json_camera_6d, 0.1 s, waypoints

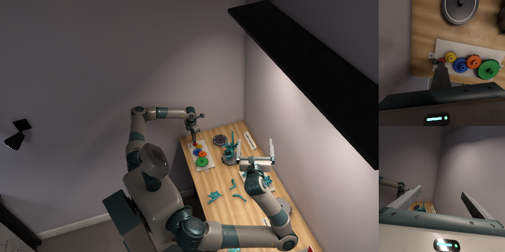R 304 75 1338, 17 -63 76, 97 -2 -24, 128. L 36 97 2107, 12 71 70, 55 54 -64, 0. Base. Camera 1611, -12 -71 -69
{"right": {"position": [0.304, 0.075, 1.338], "rotation": [-0.163, -0.775, -0.610, 0.972, -0.019, -0.236], "gripper": 0.128}, "left": {"position": [0.036, 0.097, 2.107], "rotation": [0.829, -0.455, 0.324, 0.546, 0.539, -0.641], "gripper": 0.000}, "base": [0.000, 0.000, 0.000]}

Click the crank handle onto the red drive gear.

{"right": {"position": [0.304, 0.075, 1.338], "rotation": [-0.164, -0.774, -0.611, 0.972, -0.019, -0.236], "gripper": 0.128}, "left": {"position": [0.037, 0.105, 2.115], "rotation": [0.828, -0.460, 0.320, 0.547, 0.539, -0.641], "gripper": 0.000}, "base": [0.000, 0.000, 0.000]}
